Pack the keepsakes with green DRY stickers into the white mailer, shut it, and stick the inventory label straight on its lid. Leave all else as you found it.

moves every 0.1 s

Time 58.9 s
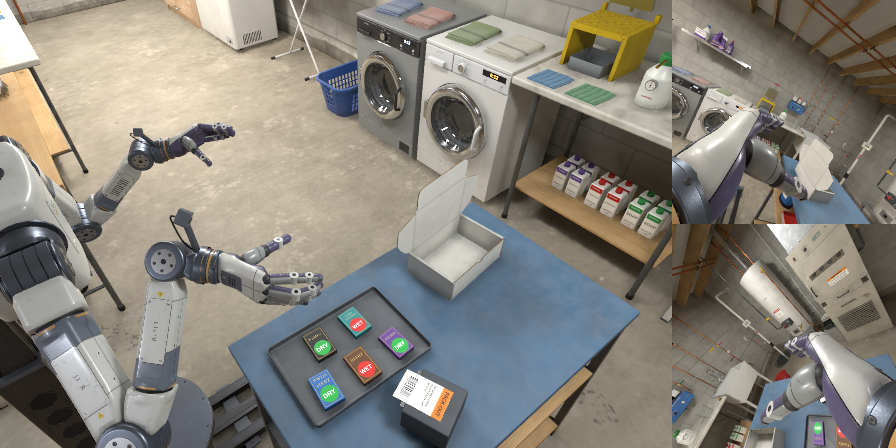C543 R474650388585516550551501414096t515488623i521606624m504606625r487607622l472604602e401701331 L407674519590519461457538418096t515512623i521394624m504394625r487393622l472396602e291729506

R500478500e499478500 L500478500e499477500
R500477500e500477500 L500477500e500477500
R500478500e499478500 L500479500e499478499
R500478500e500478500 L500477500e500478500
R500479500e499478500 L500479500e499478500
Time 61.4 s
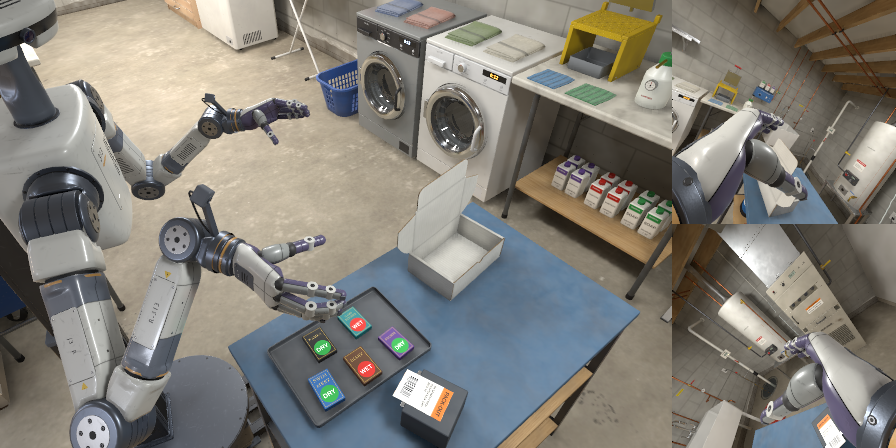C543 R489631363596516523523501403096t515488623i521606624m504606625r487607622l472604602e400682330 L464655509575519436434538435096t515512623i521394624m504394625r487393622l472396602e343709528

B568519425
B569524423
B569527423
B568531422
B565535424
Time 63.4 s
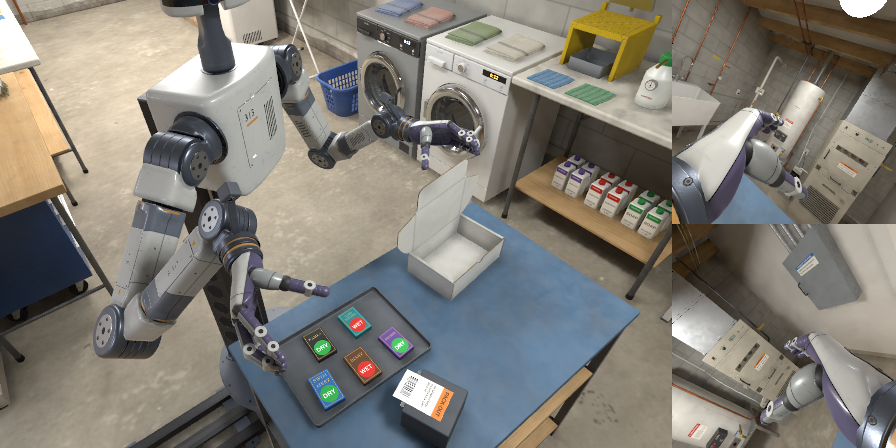C543 R479631341588516456455501411096t515488623i521606624m504606625r487607622l472604602e391682373 L554655468516519403408538492096t515512623i521394624m504394625r487393622l472396602e479709559

hold
hold
Rm500499500
Ri498500500m500485500r500492501l500499501
Ri496500500m500453485r500462496l502480507
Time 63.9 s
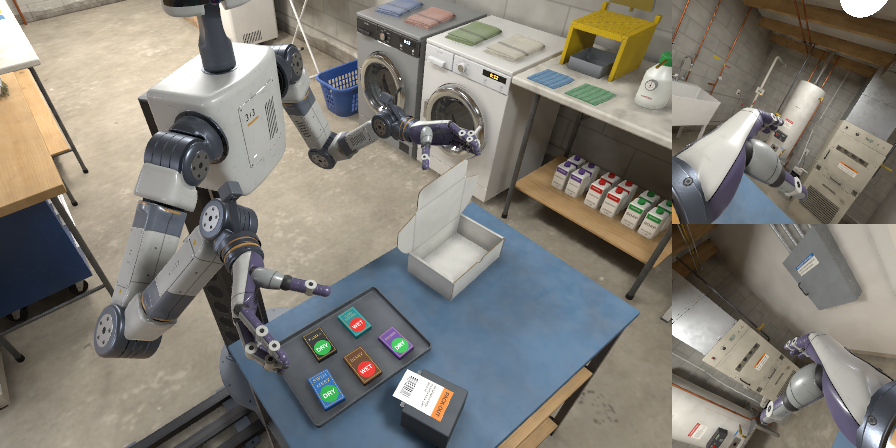C543 R480631341588516456455501411096t515488623i520606624m504597625r487602622l472603603e391682373 L554655469516519403408538492096t515512623i521394624m504394625r487393622l472396602e479709559

Ri495500500m501445465r502437471l505448499
Rm502457453r502446450l507437471
Ri498500500m502482464r502473451l505457452
Rr501495472l502486460
Rm501499494l500500484
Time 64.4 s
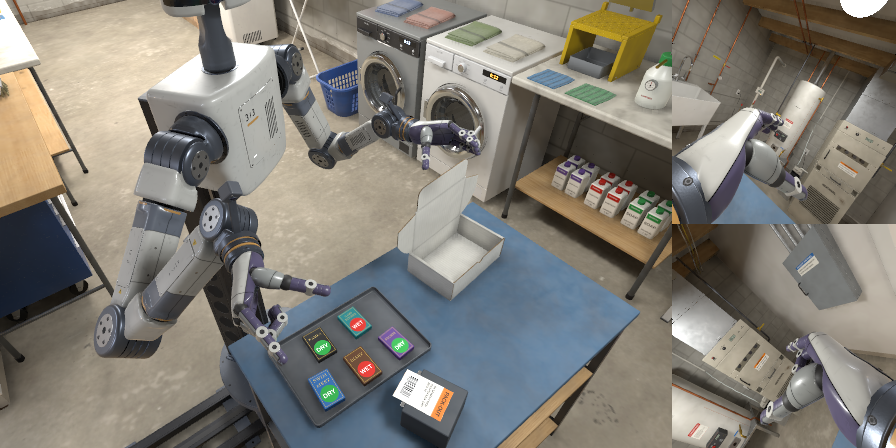C543 R480631341588516456455501411072t515488623i516605624m506544576r490540568l478538563e391682373 L555655469516519403408538492096t515512623i521394624m504394625r487393622l472396602e479709559

Rl500501496
R500503499499500502500r500500498l501500498 L501500499501500500500t500489501i500511501m500512500r500512500l500509504
R501509498498501504500 L504499497504501501500
R503519496496501509500r500500499 L509500495509500502500t500487501i500513501m500512500r500512500l500507504
R506529496493502514500l500500499e485496502 L515503493514499504500t500488500i500511500m500512500r500512500l501507503
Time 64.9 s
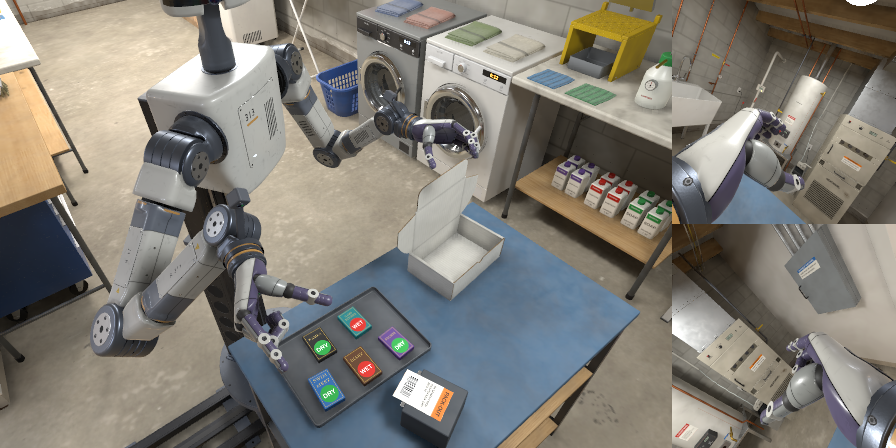C543 R480636340586522454454494411072t515488623i516605624m506544575r490540566l479539560e389682374 L557655467515527405407537495077t515499624i521408626m504407625r488406622l472404606e483707559

R509540496490502520500e482491500 L519510491519497506500t500488500i500511500m500512500r500512500l501514503
R511550498488501526500e482487498 L522517489523495508500t500488500i500510500m500512500r500512500l500511502
R511556500487500529500e484486497 L520526488525492510500t500499500i500499500m500501500r500505500l500506501
R510558504486498530500e488485495 L517535488526488511500t500491500i500504500m500502500r500505500l500503500
R508558509486496530500e491486494 L511543489526485511500t500498500i500504500m500504500r500504500l500504500
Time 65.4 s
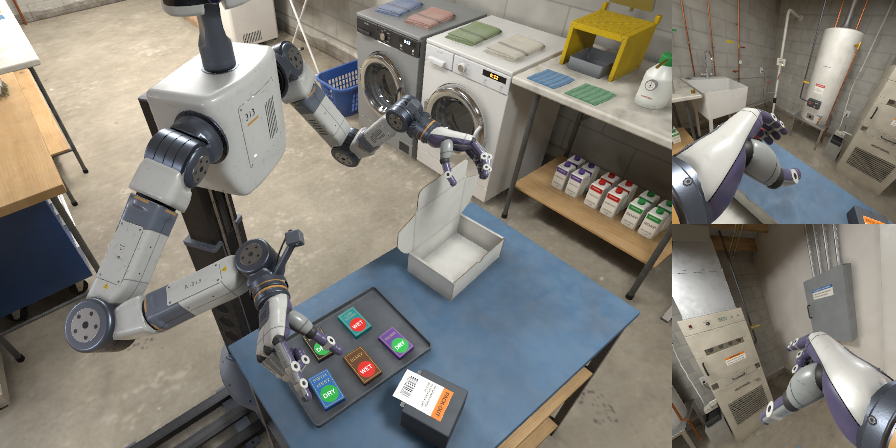C543 R485663340570547446466456417072t515488623i516605624m506544575r490540566l479539560e381676373 L566669463519564426403523495054t515486625i521417626m504417625r488420622l473418609e498701550

R506556512486494530500e494487493 L507548490525483511500t500497500i500504500m500505500
R504555516486493530500e497489494 L503553490524482512500t500499500m500501500e510494475
R502555519487491530500e499493496 L500557491523481513500t501485498i500508499m500503499e513491480
R501554523488490529500e499496498 L498560492521481513500t500500499i500501500m500501500e516488483
R499554525489489529500e500499499 L497561493520480513500t500491498i500507499m500505499e509492475
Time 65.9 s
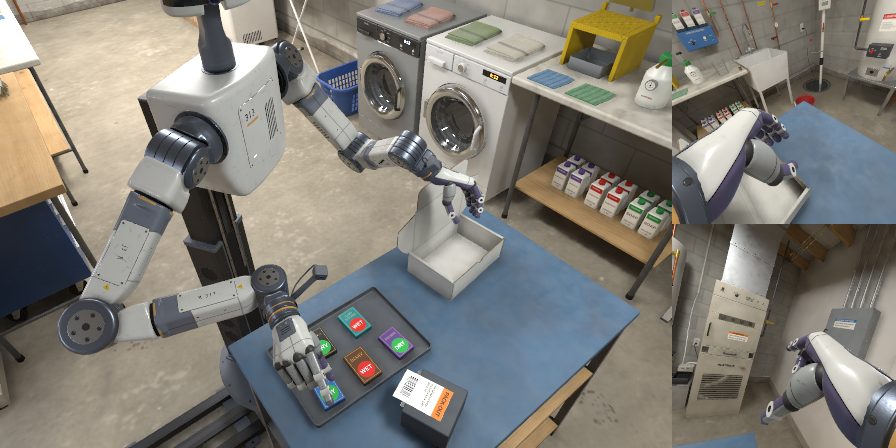C543 R485691349549564441507430429072t515488623i516605624m506544575r490540566l479539560e380672371 L567698460520591463405509470041t516479624i521424625m504422625r488422622l472420609e504698538

R497552527489487529500 L496561494519480513500t499507501i500498500m500500501e501496467
R496552529489486529500 L494561493518480514500e495498461
R494550531490485528500 L493559494516482514500t500506501m500498500e494497461
R492548533490484527500 L493556495515483513500e494494462
R491546535491482527500 L494550496512485511500e498491467
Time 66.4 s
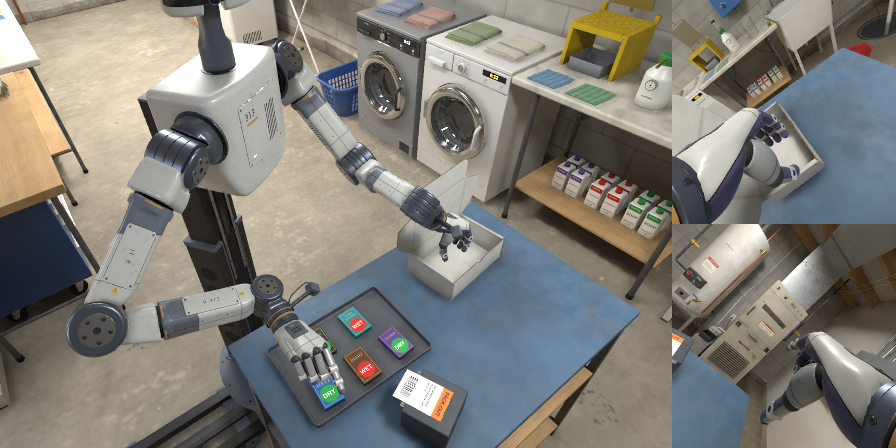C543 R481716364530572438557434450072t515488623i516605624m506544575r490540566l479539560e380674372 L564727458505600495418501443046t515484624i521423625m504422625r488422622l472420609e503696521

R490546537491481526500 L495542497510487510500e506486474
R489544538492481526500 L496532498507490508500e509486482
R487541539492480525500 L498520499505493505500e508488488
R487538541493478524500 L499511500503496503500
R486537542493477523500 L500505500
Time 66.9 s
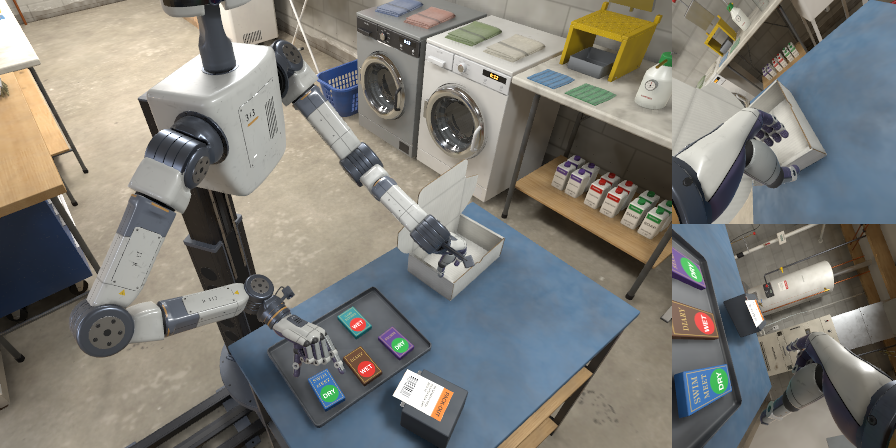C543 R475737383520574436591462485072t515488623i516605624m506544575r490540566l479539560e380676374 L562739458495600505427500432046t515484624i521423625m504422625r488422622l472420609e505690512

R487533543494476522500
R488530545495474520500 L500500500
R491525546496472518500
R494520546496472515500
R497514544497473512500
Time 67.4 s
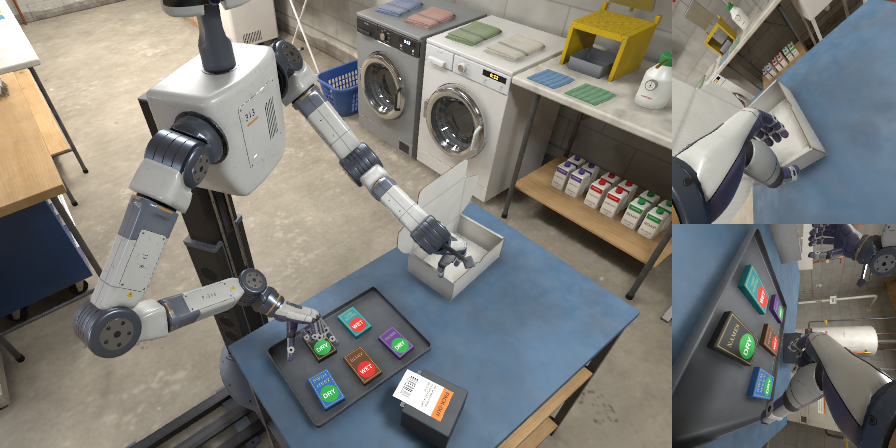C543 R471750406526575439595493531072t515488623i516605624m506544575r490540566l479539560e381679375 L562739458495600505426500432046t515484624i521423625m504422625r488422622l472420609e505690511

R499509539499475509500
R500504529500480506500
R501502520500486503500
R501501512500492501500
R501500505
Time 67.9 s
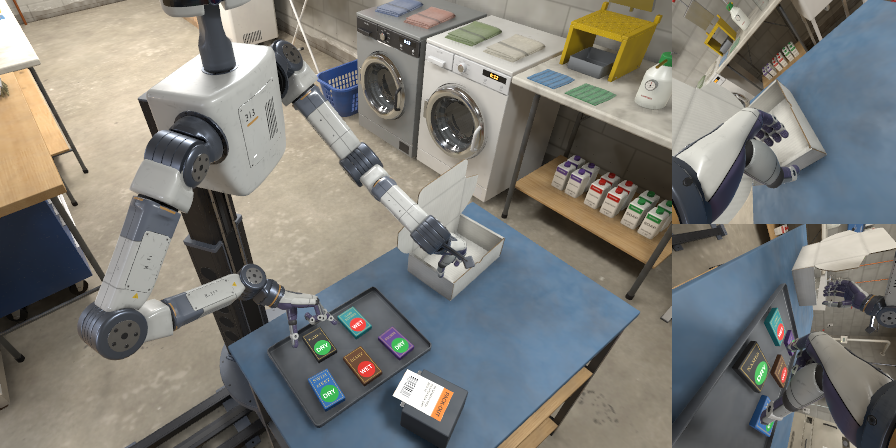C543 R471752418535576446584500555072t515488623i516605624m506544575r490540566l479539560e384679374 L562739458495600505426500432046t515484624i521423625m504422625r488422622l472420609e505690511

hold
hold
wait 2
R500507503t500511501i500489501 L499504500t500494500i500505500m500504500r500505500l500505500
R501514506500501500500e504510507 L499510501e502499503
R501522507501502500500t500513501i500486501 L499517501i500505500m500504500r500505500l500505500e504498503
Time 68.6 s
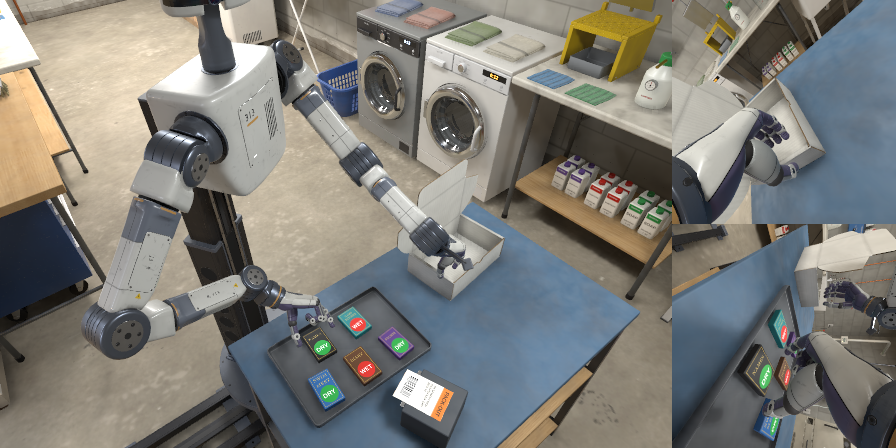C543 R472756419535576446584500554057t515498624i516595625m506544575r490540566l479539560e385681376 L562742458495600505426500432038t515479624i521427625m504426625r488427622l472425609e505690512

R502524504501502500500t500512500i500487500 L501521501t500496500i500505500m500504500r500505500l500505500e505497502
R502523501t500513500i499486500 L500524500t500496500i500505500m500504500r500505500l500505500e502497500
R501518499t500512500i500488500 L500524500t500496500i500505500m500504500r500505500l500505500e498500497
R501513499t500512500i500489500 L500520500t500496500i500505500m500504500r500505500l500505500e495501495
R500509499t500499500i500499500 L499515500t500496500i500505500m500504500r500505500l500505500
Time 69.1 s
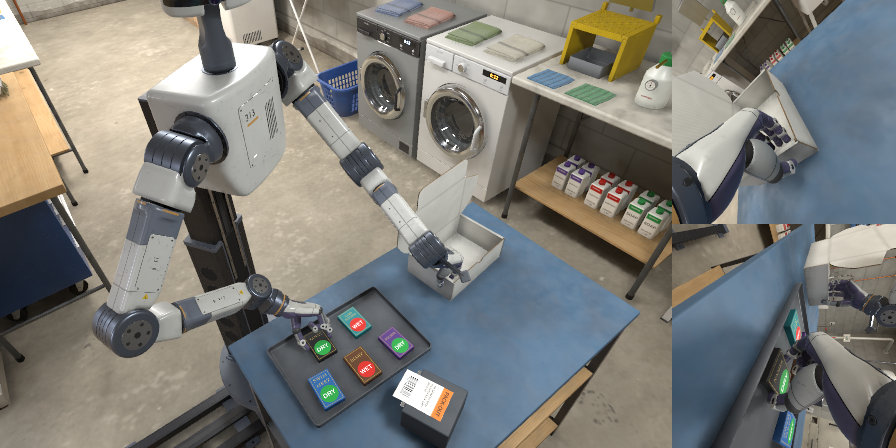C543 R472765420534577446585500553036t514511624i515580625m506544575r490540566l479539560e386686380 L562753458495600505426500432026t515474625i521435625m504431625r488434622l472432609e506690511

R500505499t501505500i500494500m500500499r500500499l500501499 L500507500t500495500i500505500m500504500r500505500l500505500
Rt502512499i501487498m500500497r500500497l501500497 Lt500495500i500505500m500504500r500505500l500505500
Rt503518498i502482497 Lt500495500i500505500m500504500r500505500l500505500
Rm500500497r500500497l501501497 Lt500495500i500505500m500504500r500505500l500505500
R500496499t503519498i502482498m500500497r500500497l501501497 Lt500495500i500505500m500504500r500506500l500505500
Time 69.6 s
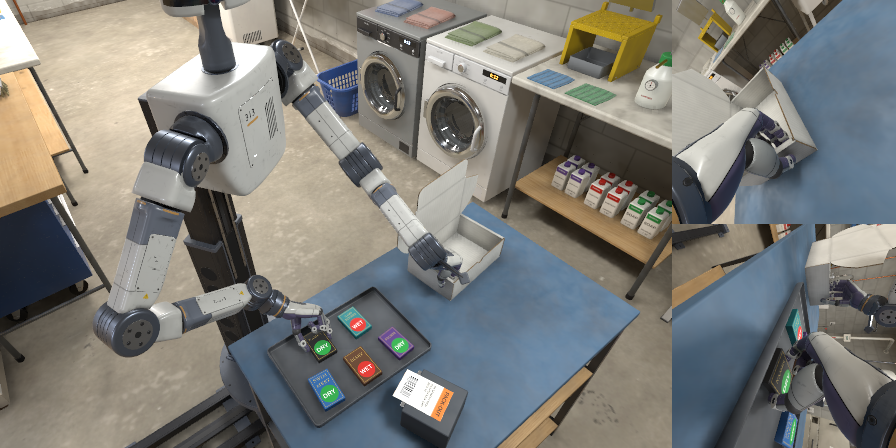C543 R472765420534577446585500553035t514511624i515579625m507544572r490540563l479539557e386687380 L562754458495600505426500432013t516467625i521441625m504437625r488441622l472439609e505690510

R500490500i502482497m500500497 L499500500500501499500t499495500i500505500m500504500r500506500l501505500
R502481501m500500497r500500497l500500498 L494500502500506499500t499500500m500504500r500506500l501505500
R503476501 L488501504500511500500i500500499m500504500r500500499l500505500
R506476502499498500500m500500497r500501497l500500498 L483501506500516501500m500504500
R508480504 L482500507500519500500m500505500l500502500
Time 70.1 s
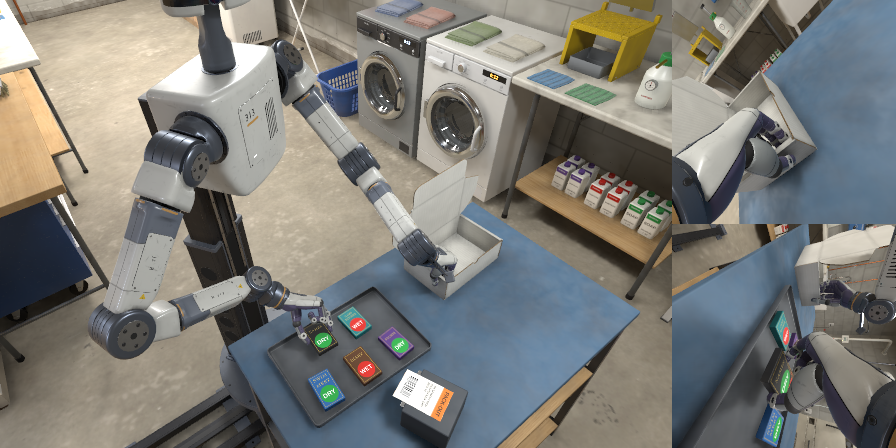C543 R474756420535577446584500554035t515511624i515578625m507544567r490540559l479540553e386684377 L557754460496600506416500446009t515467625i521443625m504444625r487444621l472447609e504694517

R510485505500497500500 L481500508500521500500m500505500
R511487506500497500500m500500497r500501498l500501498 L480500510500523500500i500499500m500505500
R511488506500496500500 L479500512500525500500t501493498i500501499m500500499e500507544
R510488506500497500500 L479500514500526500500t501486496i500505499m500500499r500501500e502503545
R510488505500497500500m500501499r499502499l500501499 L480500516500527500500t501480494i499508498m500502498e503500547
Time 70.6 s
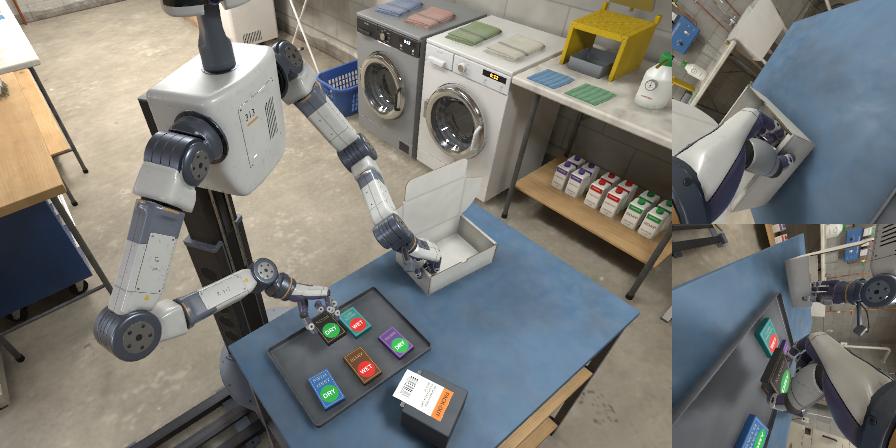C543 R479750423537577448581500558035t515511624i515578625m507544563r490541556l478541551e389683376 L548754465499600507402501480007t516465624i521442625m504446625r487444621l472447609e503698537

R510488505500497500500 L480500518500528501500t501482494i499510497m500504498e502497549
R511488505500497500500 L482500520500530501500i499512496m500505498r500502499e503493551
R511488505500497500500 L483500522500531501500t499485494i500514495e504488551
R511488506500497500500 L486500523499531500500e506483551
R510488506500497500500 L488500524499532500500t497484494m501503499
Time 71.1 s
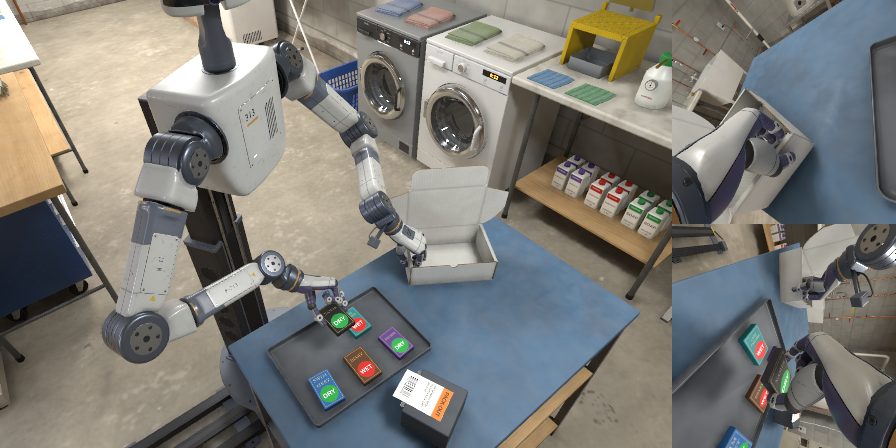C543 R485744426540577450578500563036t515511624i515578625m507545563r490543556l478542551e394684374 L538754476503600506406501535005t516464624i521442626m504447625r487446620l472447609e505694562

R510489505500497500500 L492500525500532500500
R511488505500496500500 L495500526500532501500t499483494i499511496
R511488505500496500500 L498500526500531501500
R511488505500497500500 L501500525500529501500
R512488506500497500500 L504500524500528500500e512465526
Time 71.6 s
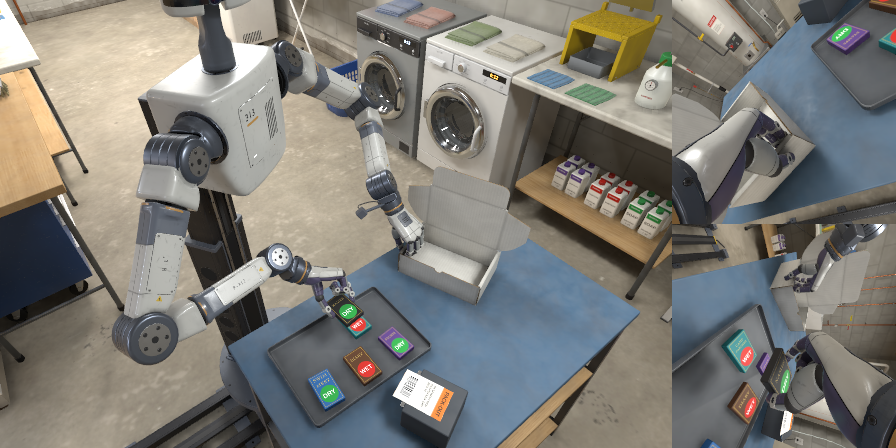C543 R490738428543577452574500567036t515511624i515578625m507545563r490543556l478542551e398684373 L537754488505600505437500578005t516464624i521442626m505446625r487446620l472447609e508681582

R514489507500496500500 L506500523500528500500
R522491511500493500500 L509500522500527501500
R530495514500491500500 L511500519500526501500
R537498518500489500500 L513500516499524501500
R541500520501488500500e542505503 L513500513499523500500
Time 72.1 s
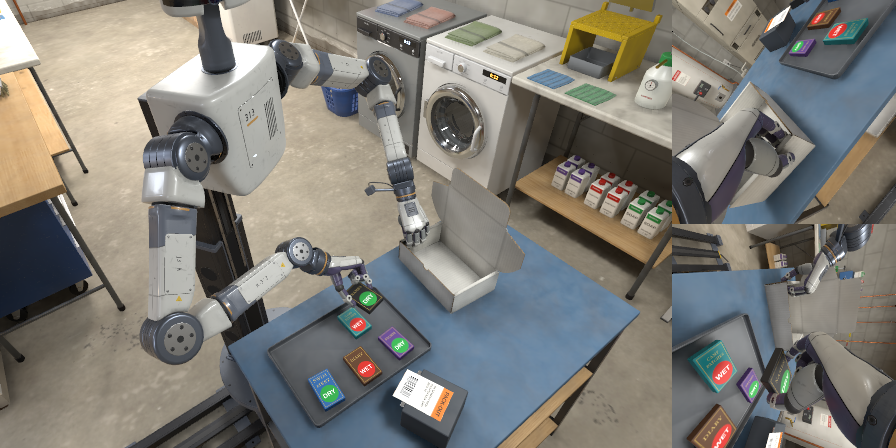C543 R502735434548577458565500576036t515511624i515578625m507545563r490543556l478542551e410687374 L540754497506600502474500596005t516464624i521442626m505446625r487446620l472447609e517663588

R539500519501488500500 L512500511500519500500
R534500516500490500500t500519497 L511500509501515500500e522470484
R528501514500491500500 L510500507501513500500e512485489
R528501515500491500500 L509500506500513500500
R535501518500489500500 L510500506500516500500
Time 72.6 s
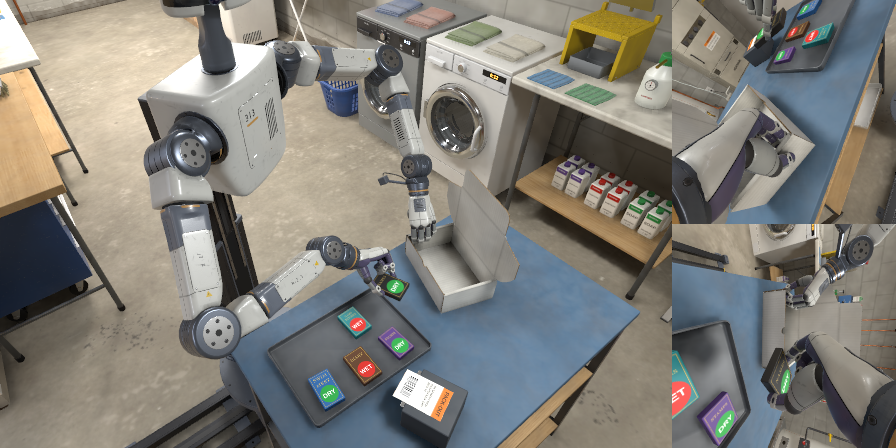C543 R521735444556577468550500587036t515511624i515578625m507545563r490543556l478542551e428687376 L547754502507600500502500600005t516464624i521442626m505447625r487446620l472447609e524652584

R545501523500487500500 L513500506500518501500
R552501525501485500500 L515500505500519501500
R553502525501484500500 L515500503500518500500
R551502524500484500500 L513500502500517500500
R546501522500486500500 L511500502500515500500
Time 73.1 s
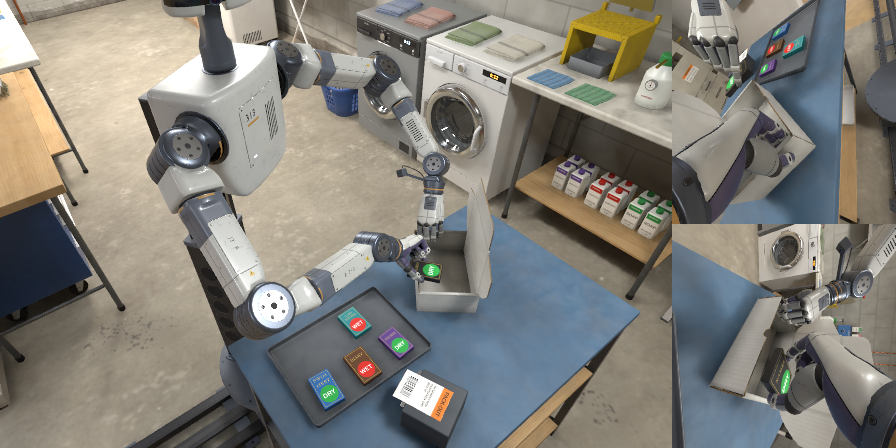C543 R546736456562577483526500597036t515511624i515578625m507545563r490543556l478542551e454680382 L554754504506600498532500595005t515464624i521443626m505446625r487446620l472447609e523659582

R536500518500489500500 L507500501500510500500
R525500512501492500500
R512500506 Lt499484495m500505498
hold
R500500500500500500500
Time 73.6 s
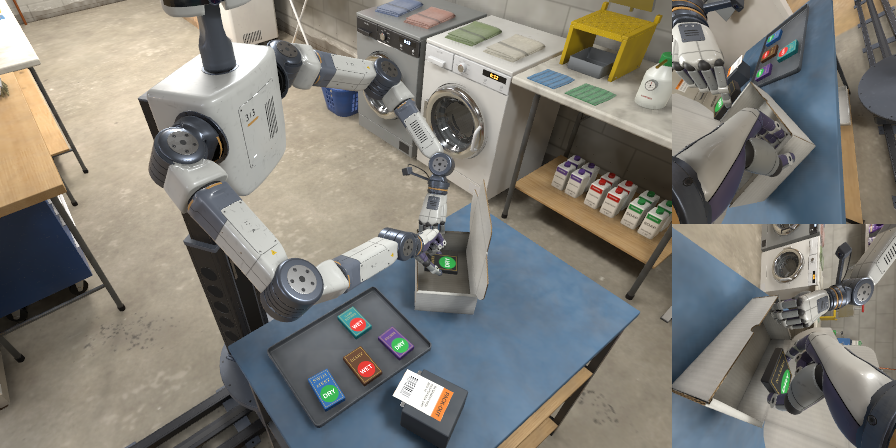C543 R555736461563577489517500599036t515511624i515578625m507545563r490543556l478542551e468671387 L555754504506600498537500593005t515464625i521443626m504446625r487446620l472447609e523660580

hold
hold
R503502506500499500500 Lt499491497i499506498m500503499
R508505513 L500499500t500499500i500501500m500501500
R514510521500498500500 L500498500t500502500i500498500m500498500r500498500l500498500
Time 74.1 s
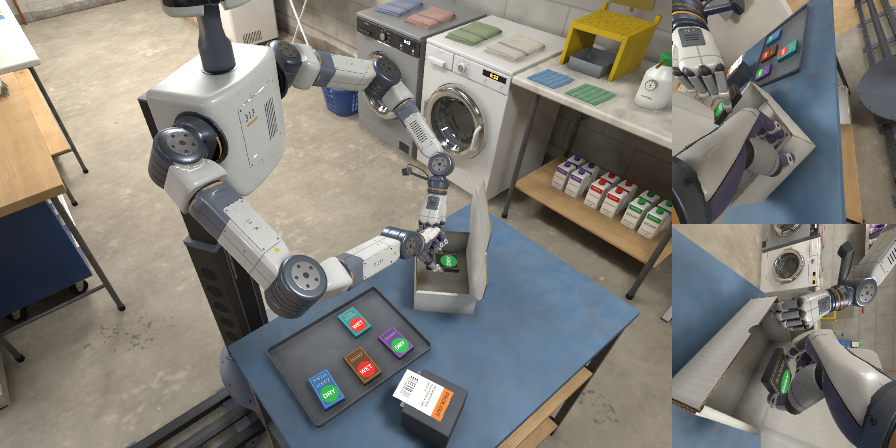C543 R557738464563577490516500599036t515511624i515578625m507545563r490543556l478542551e470671389 L555754504506600498537500593007t515465625i521442626m504446626r487446620l472447609e523660580

R518516525500498500500 L500496500t500504500i500496500m500496500r500496500l500495500
R518524522500498499500 L500487501t500508499i500491499m500489499r500491500l500487500
R516531515 L500478501t500513499i500487499m500484499r500486501l500482500e502484508
R512536506499499500500 L500469500t500509500i500491500m500488500r500488501l499487500e502479510
R509537501 L500467499500499500500t500504500r500492501l500492500
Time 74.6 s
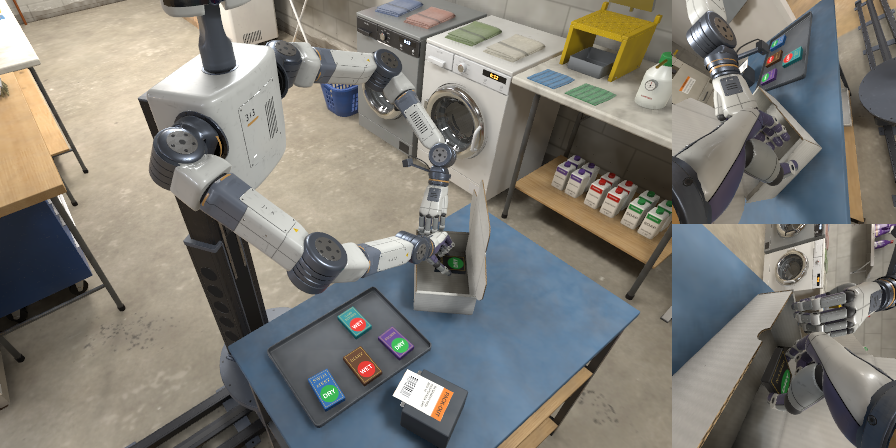C543 R565752472564577491513500599036t515511624i515578625m507545563r490543556l478542551e479672404 L555744504506600498537500593033t515477624i521429625m504430625r487431621l472429609e524655582

R508533498500500500500 L500476501500497500500
R507528498e521484535 L499489504500494500500i500501500
R508520498 L498496508500489500500r500499500
R504518499 L497496510500484500500
R503511499 L496495513500479500500
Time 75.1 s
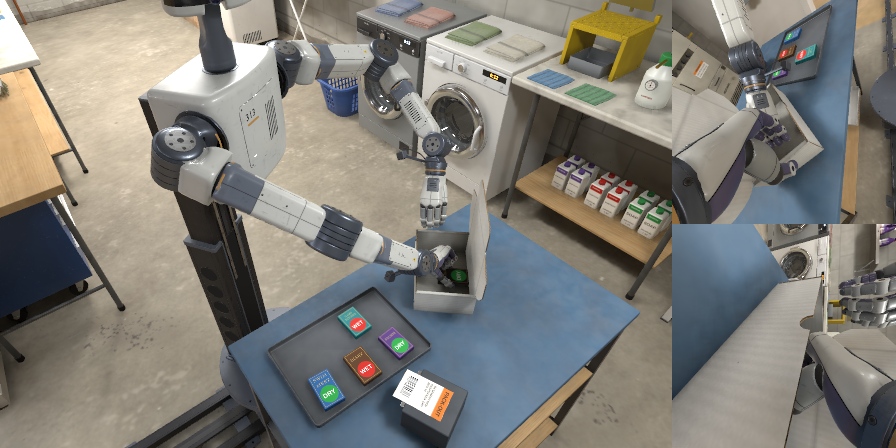C543 R568764471564577492513500599036t515511624i515578625m507545563r490543556l478542551e488666420 L555739507507600499520500598032t515477624i521430625m504430625r487429622l472427609e522650589

R501508499 L495494515499477500500
L494495516497476500500e487483522
L494495516495476500500e486485521
L494496516494478500500
L494497515494481500500
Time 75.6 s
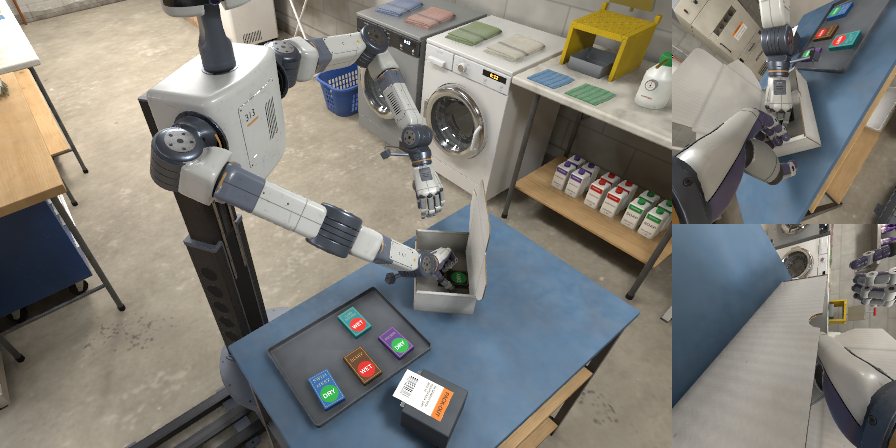C543 R568765471564577491513500599036t515511624i515578625m507545563r490543556l478542551e488667423 L552736515508600495481506598032t515477624i521430625m504430625r487429622l472427609e515643599

L494497513494484500500
L494498511494485501500
L494499510494487501500
L495499510494488501500
L496499510494489501500
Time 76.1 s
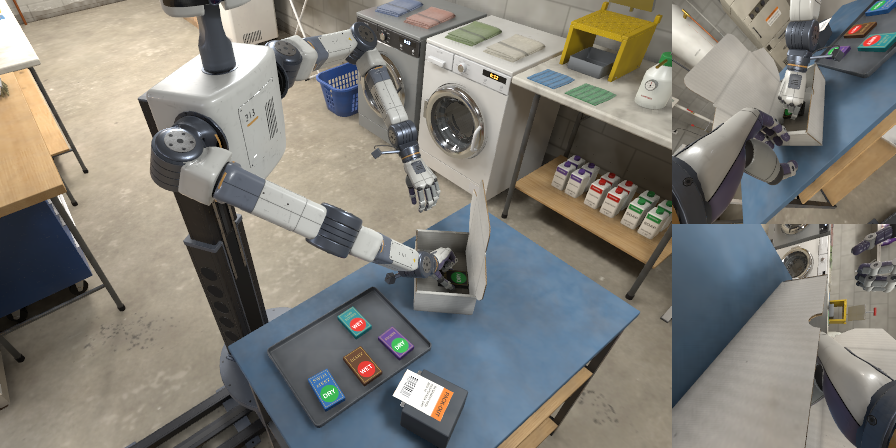C543 R568765471563577491513500599036t515511624i515578625m507545563r490543556l478542551e488667423 L549735520509599487459516590032t515477624i521430625m504430625r487429622l472427609e507643607

L496499510494489501500
L495500509494489501500
L495500510494489501500
L495500509493490501500
L496500509493491501500
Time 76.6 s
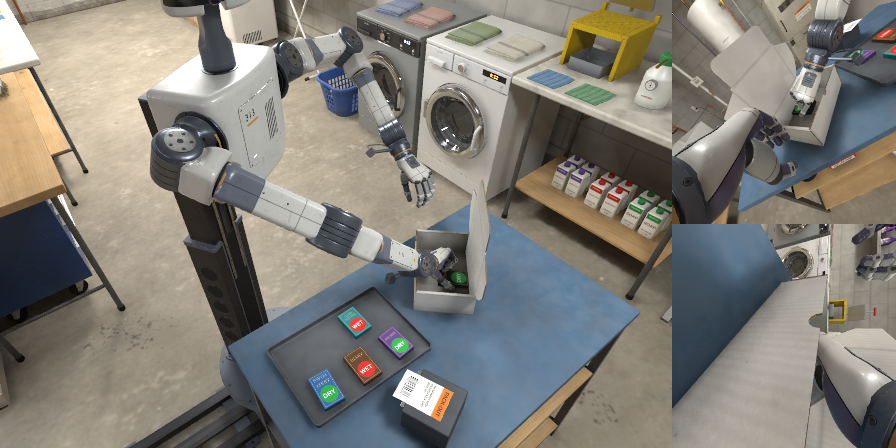C543 R568765471563577491513500599036t515511624i515578625m507545563r490543556l478542551e488667423 L547735524510597478443524579032t515477624i521430625m504430625r487429622l472427609e496648613

L496500508494491501500
L496500509494491501500
L495500509493490502500
L495501510492490502500
L494501511491489503500
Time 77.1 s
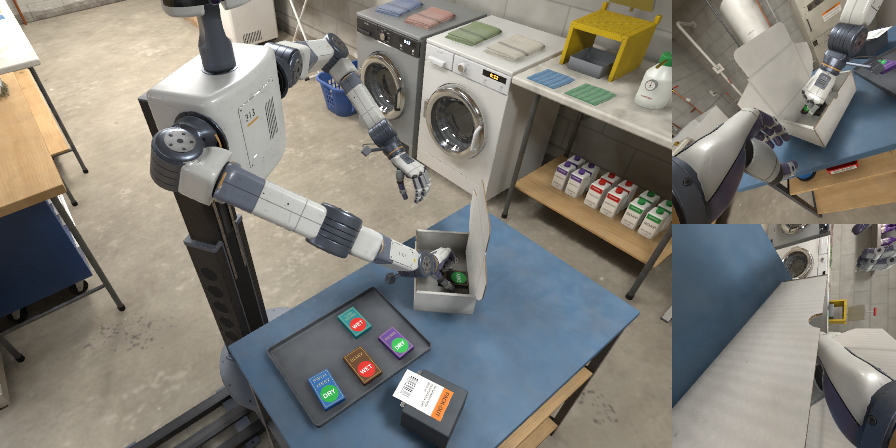C543 R568765471563577491513500599036t515511624i515578625m507545563r490543556l478542551e488667423 L545735528512594468431531565032t515477624i521430625m504430625r487429622l472427609e484654617

L493501513490488503500
L493501513489487503500
L494501513490488503500
L495501510492491503500
L496500507495493502500
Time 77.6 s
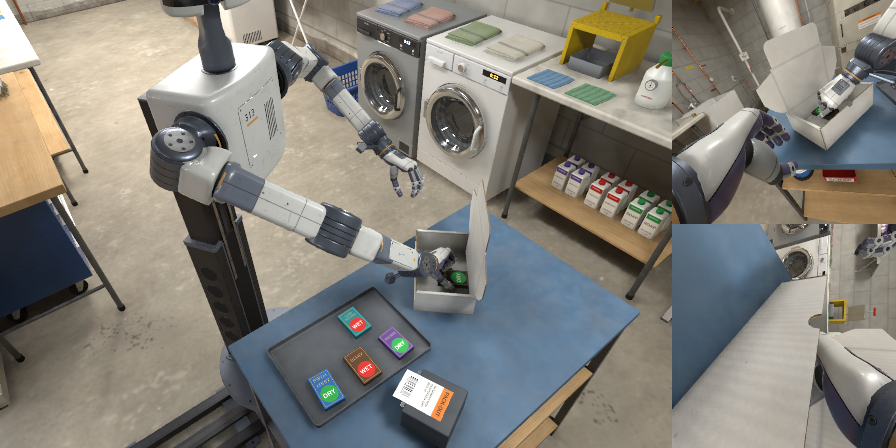C543 R568765471564577491513500599036t515511624i515578625m507545563r490543556l478542551e488667423 L542735534514589456418535546032t515477624i521430625m504430625r487429622l472427609e468662619

L498501504497496501500
hold
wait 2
Rt501514499i501487498
Rt500505500i500495500e497504496
Rt500499500i500501500
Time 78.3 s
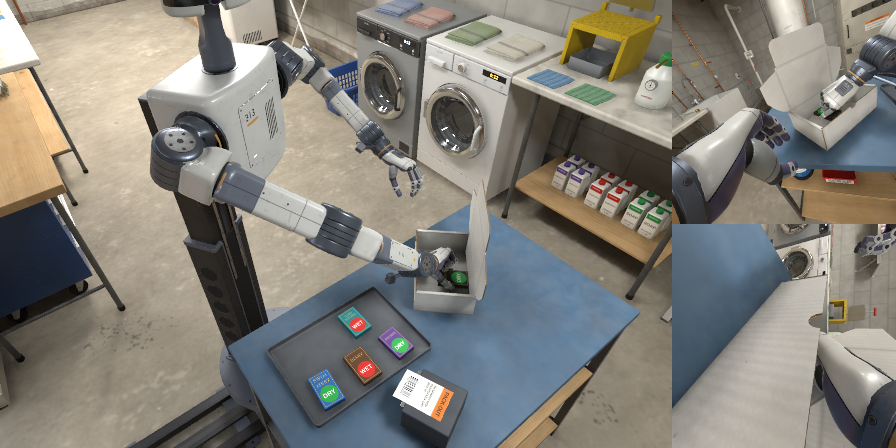C543 R568765471564577491513500599036t515511624i515579625m507545563r490543556l478542551e488668422 L541735534515588454417536543032t515477624i521430625m504430625r487429622l472427609e464663619

Rt500497500i500503500
Rt500495500i500505500
Rt500484500i500518500m500499505r500498504l500499504
Rt501480499i501522499m500499506r500499504l500499503
Rm500500506r500498507l501498506
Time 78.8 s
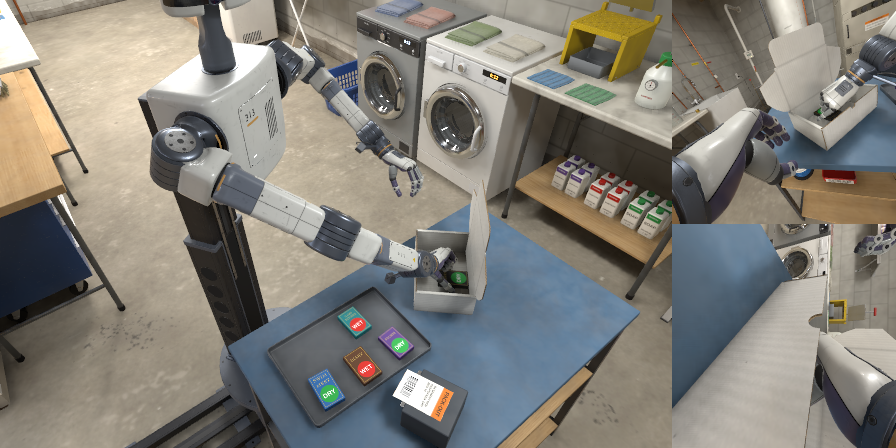C543 R568765471564577491513500599060t515495625i515597626m507544567r490542559l478541553e487668422 L541735534515588454417536543032t515477624i521430625m504430625r487429622l472427609e464663619

Rt500492498i500509498m500500506r500500504l500500503
Ri500504499m500499505r500500504l500501503
Rt500499500m500499504r500500502l500500502
Rr500500502
hold
Rr500500501l501500501
Rr500499501l501500501
hold
Rr500499501l500499501
